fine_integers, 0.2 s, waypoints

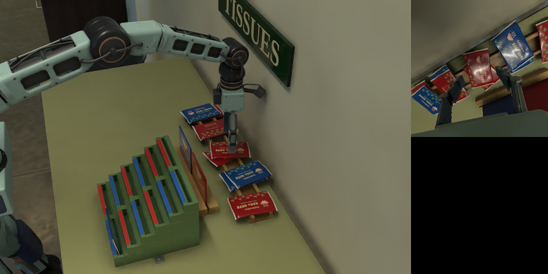R 705 101 83, 0 0 -100, -23 -97 0, 89. Base. Camera 274 -968 971, 25 75 -61, 95 -32 -1
70514,10089,8258,31176,-3570,-47,8891,0,0,0

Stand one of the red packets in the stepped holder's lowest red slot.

70608,10055,7658,31144,-3842,-47,8889,-15,-6,-1
